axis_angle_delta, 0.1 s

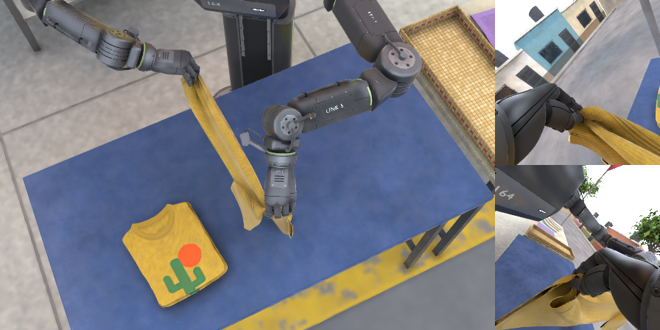R 336 -70 1116, -8 38 -92, -18 90 39, 0, tips 15 37 104, 18 48 107, 4 41 104, -11 38 102, -23 40 92. L 651 188 1114, 24 3 -97, -96 -13 -24, 0, tips 12 -40 103, 19 -45 106, 3 -40 106, -11 -38 102, -23 -39 92. Base. Camera 1095 270 2268, -42 -12 -90, -20 98 -4

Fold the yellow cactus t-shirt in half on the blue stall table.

right position: 1.3 -1.6 2.6; rotation: 0.97 0.25 0.01 2.1; thumb: 0.5 4.1 -3.0; index: -0.3 -3.0 -1.6; middle: 0.0 -1.0 -0.6; ring: 0.0 0.0 0.0; little: 0.1 0.0 0.0
left position: 1.4 -1.6 2.6; rotation: -0.01 -0.97 -0.25 1.8; thumb: 0.7 -3.7 -2.8; index: -0.4 2.8 -1.6; middle: 0.2 1.4 -0.9; ring: 0.0 0.0 0.0; little: 0.0 0.0 0.0
base: 0.0 0.0 0.0
